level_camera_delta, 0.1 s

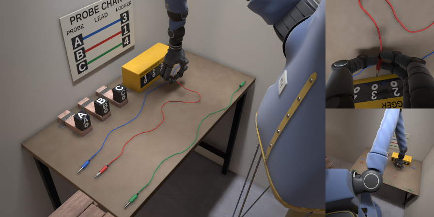R 67 926 1269, -1 100 0, -79 -1 -61, 4, tips 0 -15 158, 15 11 159, -15 13 160. Base. Camera 979, 1 66 75, 100 -1 0

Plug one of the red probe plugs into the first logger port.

R455503466500474500496t500512493i500489494m500488494
